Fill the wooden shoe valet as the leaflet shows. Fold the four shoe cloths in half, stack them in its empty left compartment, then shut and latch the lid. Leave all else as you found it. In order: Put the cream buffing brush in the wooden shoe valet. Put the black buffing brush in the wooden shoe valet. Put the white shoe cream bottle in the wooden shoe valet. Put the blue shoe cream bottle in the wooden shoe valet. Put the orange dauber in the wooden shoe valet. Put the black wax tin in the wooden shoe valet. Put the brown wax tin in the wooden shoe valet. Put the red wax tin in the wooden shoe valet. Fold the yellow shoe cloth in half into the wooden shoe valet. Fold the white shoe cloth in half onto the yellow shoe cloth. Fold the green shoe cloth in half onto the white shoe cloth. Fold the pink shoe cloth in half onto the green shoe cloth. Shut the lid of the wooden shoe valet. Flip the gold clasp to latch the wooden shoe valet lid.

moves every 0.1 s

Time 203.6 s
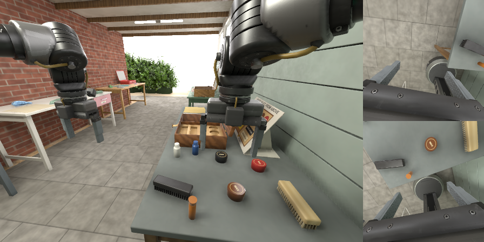C520 R528548325500600500597500475110e560477260 L418555353500600500597500476110e398488293 E514521

hold
R500498500 L500498500
R500495500e500495500 L500495500e500495500
R500489500e500489500 L500489500e500489500
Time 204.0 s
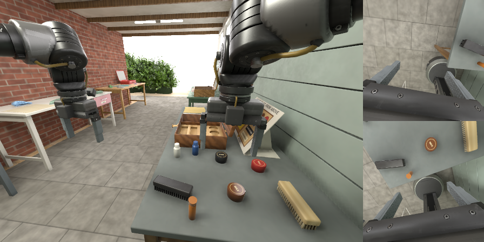C520 R528548325500600500597500475110e560478259 L418554353500600500597500476110e398488293 E514521

R500484499e501483501 L501483500e499483500
R500479499e500479500 L501479499e500479500
R500475500e499477499 L500475499e502477499
R501472500e498477498 L500472500e504475499
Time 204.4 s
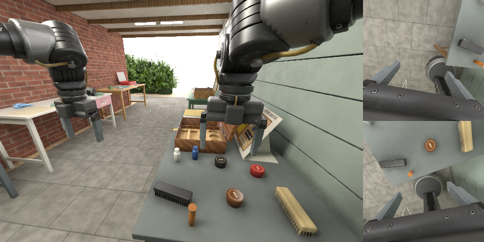C520 R528547325500600500597500475110e559478259 L418553353500600500597500476110e398488293 E514521

R500475500e499478499 L500475500e502477500
R500478500e500478500 L500478500e500478500
R500479500e500478500 L500479500e499478500
R500478500e500478500 L500478500e500478500
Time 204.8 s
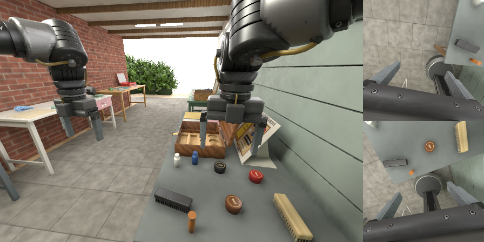C520 R528547325500600500597500475110e559478259 L418553353500600500597500476110e399488293 E514521

R500477500e500478499 L500477500e501478500
R500478499e500478500 L500478499e500479500
R501478499e500478500 L500478499e500478500
R500479500e501478500 L500479500e499479500
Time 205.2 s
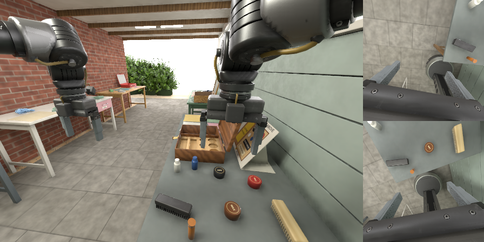C520 R528546325500600500597500475110e559478259 L418553353500600500597500476110e399488293 E514521

R500478500e500478500 L500478500e500478500
R500478500e500478500 L500478500e500478500
R500478500e500478500 L500477500e501478500
R500478500e500478500 L501478500e500478500
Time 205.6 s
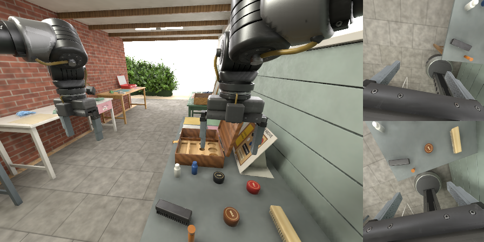C520 R528546325500600500597500475110e559478259 L418553353500600500597500476110e399488293 E514521

R501477500e500477500 L501477500e500478500
R501478500e500478500 L500478500e500478500
R500479500e501478500 L500479500e499479500
R500478499e500478500 L500478500e499478500
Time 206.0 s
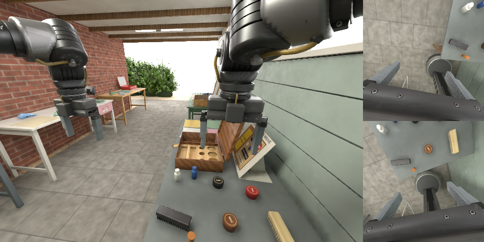C520 R528547325500600500597500475110e559478259 L418553353500600500597500476110e399488293 E514521

R500479499e501478500 L500479499e499478500
R500481500e502479501 L500481499e498479500
R500485500e503480503 L500485500e495482501
R500491500e502487502 L500491500e497489501
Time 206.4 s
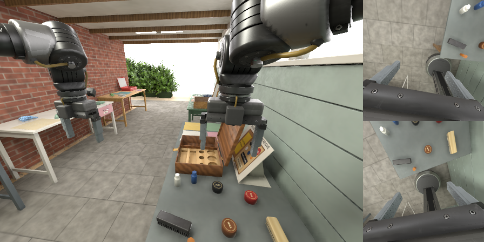C520 R528548325500600500597500475110e560477260 L418554353500600500597500476110e398487293 E514521

hold
L500499500
hold
hold
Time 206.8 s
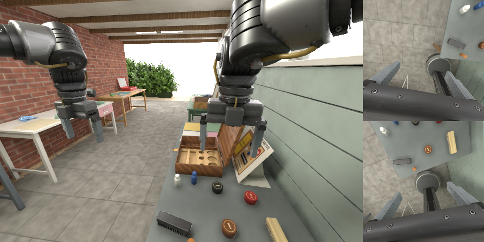C520 R528548325500600500597500475110e560477260 L418555353500600500597500476110e398488293 E514521

hold
hold
L499499500
L497499500501501499500
L493497500502501499500
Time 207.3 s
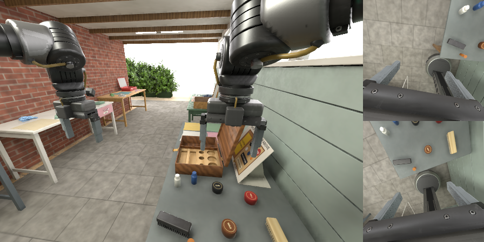C520 R528548325500600500597500475110e560477260 L417554353501600501597499475110e397488292 E514521

L489496499503502498500
L486495498504503498500
L483495497505503497500e482501483
L480495497506504497500e480502480
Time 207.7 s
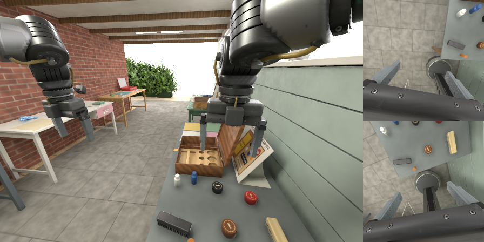C520 R528548325500600500597500475110e560477260 L411553352505600507596498471110e391488288 E514521

L478495497507505496500e477504478
L477496497508506496500e474507477
L476498496509506496500e472510475
L476499496510507495500e469514473
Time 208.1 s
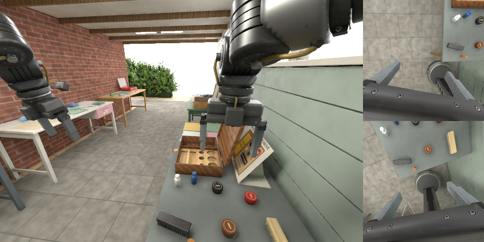C520 R528548325500600500597500475110e560477260 L403551351510598516593496464110e381491278 E514521

L477501496511508494500e468518473
L478502497512510494500e467522473
L481505497513511494500e467526474
L485507499514512494500e467530475
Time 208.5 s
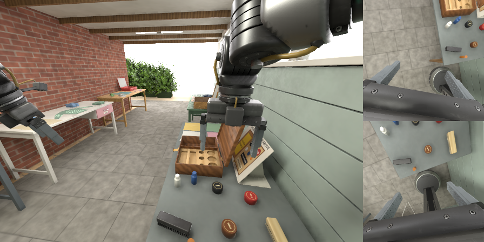C520 R528548325500600500597500475110e560477260 L393553350524592532586496449110e367500267 E514521

L490509501515512493500e468535478
L496510503516513493500e470539481
L502510506517515493500e472543486
L510509508518516494500e474546491
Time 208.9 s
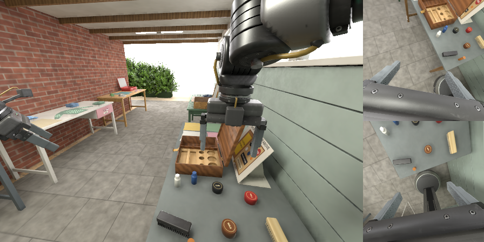C520 R528548325500600500597500475110e560477260 L392557352540579546573502432110e355516259 E514521

L517507511520516494500e477548497
L525507513520517493500e480551503
L532508514519517492500e484553511
L539513516516516491500e490554523
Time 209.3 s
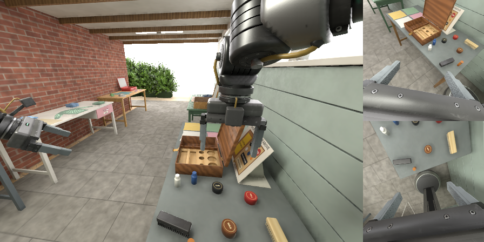C520 R528548325500600500597500475110e560477260 L401560356557563553558514420110e346536260 E514521

L547521519512516490500e495556534
L556533521505515490500e502553546
L563543520498514491500e511550554
L569549516492514493500e519543559
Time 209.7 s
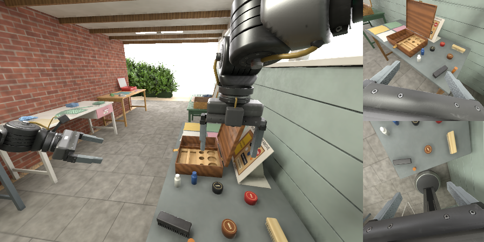C520 R528549325500600500597500475110e560477260 L426575365577549541540513409110e347558278 E514521

L575553509488515496500e527534562
L579550502488516500500e534524562
L580547495489517504500e540516560
L576543489490517507500e544506558
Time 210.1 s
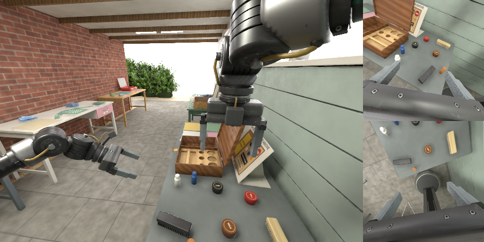C520 R528548325500600500597500475110e560477260 L458595365583554513518497402110e361569303 E514521

L573540484492517510500e548498554
L566537480494517512500e551492551
L559535477497517515500e554487546
L548532478499515516500e552482539
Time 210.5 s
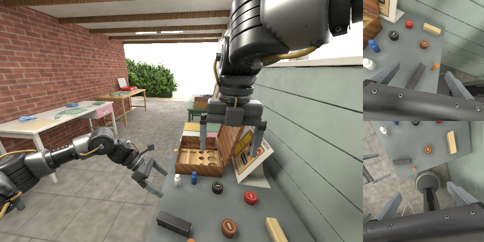C520 R528549325500600500597500475110e560477260 L485610357572569490495491401110e382567325 E514521

L538529480501514518500e552475534
L528527483502513518500e551473527
L521524486504512519500e552469522
L513523490506511519500e548471517
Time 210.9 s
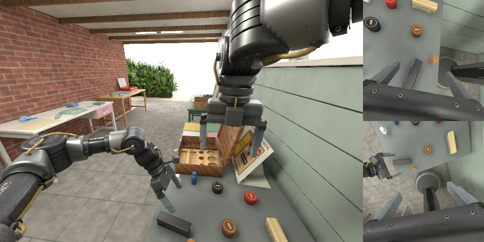C520 R528548325500600500597500475110e560477260 L496622350549585482479491403110e403557336 E514521

L506518495507510519500e546470512
L501515498507508518500e543472508
L497512502508507517500e540471504
L494508505508506516500e536472501
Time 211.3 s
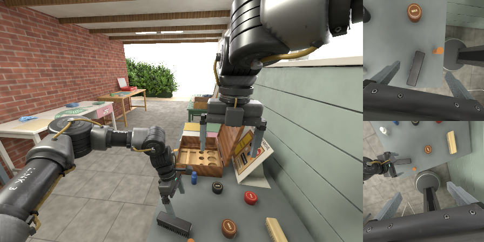C520 R528548325500600500597500475110e560477260 L496628350525596487469495405110e420545340 E514521

L492505507507505514500e532476499
L492502508507504513500e528479498
L491501508507503511500e524482497
L492500508506503509500e520485497
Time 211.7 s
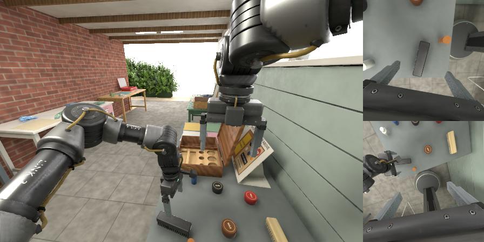C520 R528548325500600500597500475110e560477260 L493628353509599495465498406110e432536339 E514521

L494499507505502507500e516488497
L496498505504501506500e513492498
L496499503e508494498
Le504497499
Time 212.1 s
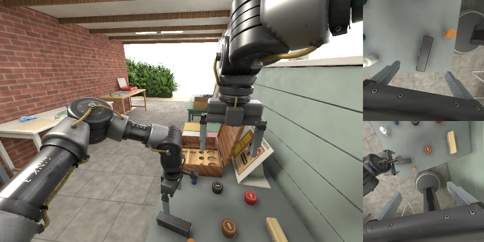C520 R528548325500600500597500475110e560477260 L490628356500600500463500407110e437532338 E514521

hold
L500499500
hold
hold
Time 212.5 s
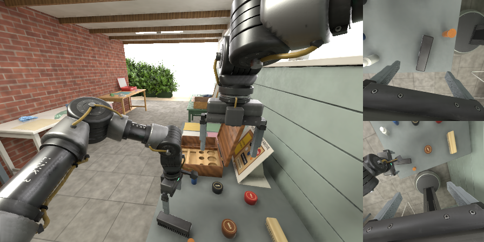C520 R528548325500600500597500475110e560477260 L491628356500600500463500407110e437532338 E514521

R504503500500504500500
R508508501500509500500
R512513503500514500500
R515516504500518500496
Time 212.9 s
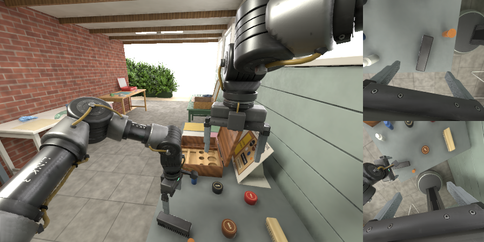C520 R531551325500600500594500465110e563478261 L491628356501600500463500407110e437532338 E514521

R517517504500520500500
R517517503500520500495
R517518503500520500500
R517518503500520500500
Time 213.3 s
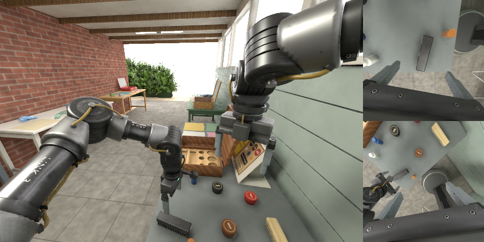C520 R538559327500600500577500437105e570481266 L490628356501600500463500407110e437532338 E514521

R517517503500520500500
R517517504500520500497
R517518503500520500500
R517517503500520500500
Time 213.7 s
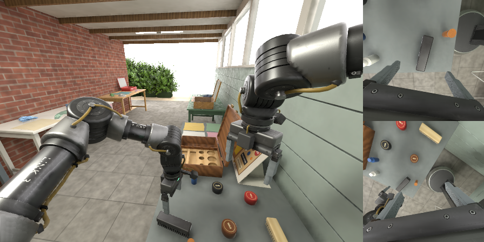C520 R545567328500600500556500417102e577484269 L490628356501600500463500407110e437532338 E514521

R517517503500520500500
R517518504500520500497
R517518504500519499500
R517518503500520499500
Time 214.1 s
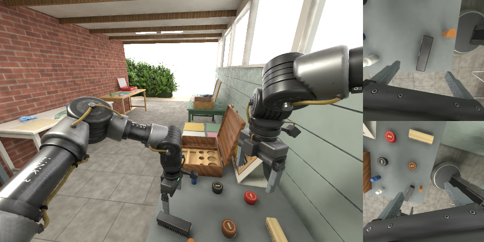C520 R552574330500600500531500405099e584489273 L490628356501600500463500407110e437532338 E514521

R517517503500520500500
R517517503500520500500
R517517504501520500500
R517518504501520500496
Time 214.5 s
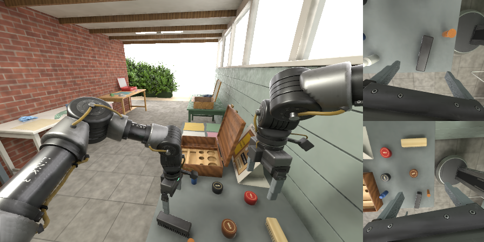C520 R559581331500600500502500400099e590493276 L490628356501600500463500407110e437532338 E514521

R517518503500520500500
R517517503500520500495
R516517503500519500500
R517518503500520500500
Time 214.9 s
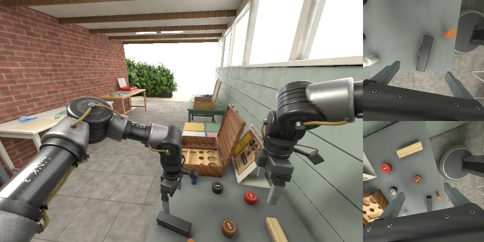C520 R566588333500600500477500403094e597499279 L490628356501600500463500407110e437532338 E514521

R517518503500520500500
R517517504500520500497
R517518504500520500500
R517518503500520499500
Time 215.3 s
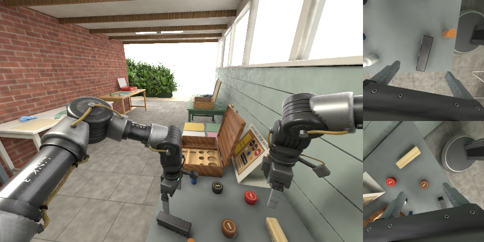C520 R573596334500600500447500415091e603505281 L490628356501600500463500407110e437532338 E514521

R517517503500520499500
R516517503500520500497e515519505
R517517504500520500500e517521505
R518518503500520500500e515518504
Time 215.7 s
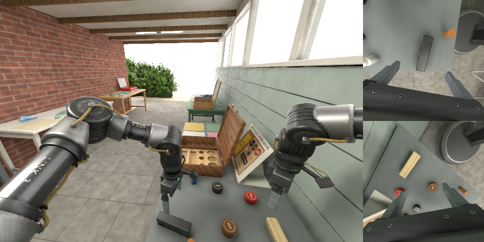C520 R580603336500600500425500434088e608512283 L490628356501600500463500407110e437532338 E514521

R517518504500519500500
R517518503500520500497
R516518503500520500500
R516517504501520500500
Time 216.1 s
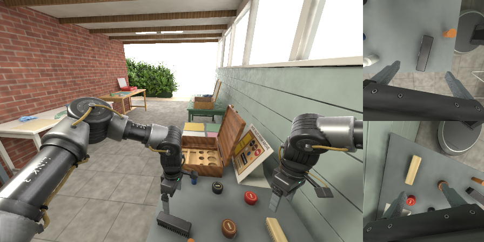C520 R587610337500600499411499454085e613519284 L490628356501600500463500407110e437532338 E514521

R517517504501520500500
R517517503500520500497
R517517503500520500500 L500500500
R516518504500520499500
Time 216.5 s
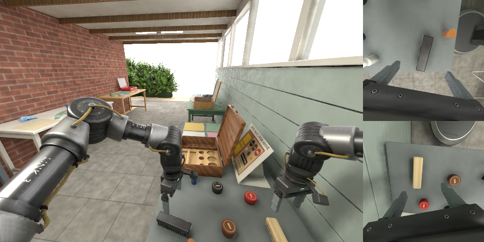C520 R593617338499600500402499482082e617525285 L490628356501600500463500407110e437532338 E514521

R516518504500519499500
R516517503500519500500
R514514502500516500500
R510510502500512500497
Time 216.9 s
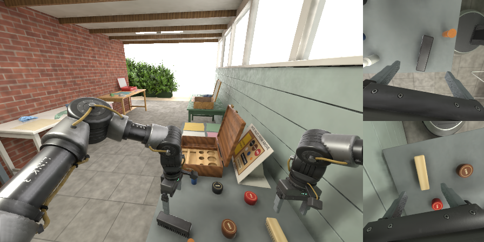C520 R600625340500600500400500510082e620531286 L490628356500600500463500407110e437532338 E514521

R506505501500506500497
hold
hold
hold
hold
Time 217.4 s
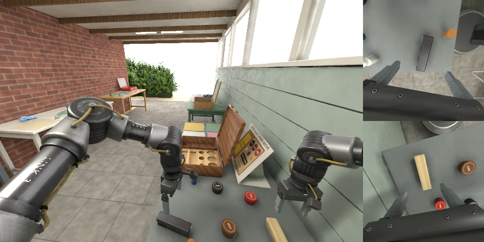C520 R601626340500600500401500513079e621533286 L490628356501600500463500407110e437532338 E514521

hold
hold
R499510499 L500509500500500501493
R499521499500501500497e504518503 L500520499500500501478
R499536498e505527505 L500533499
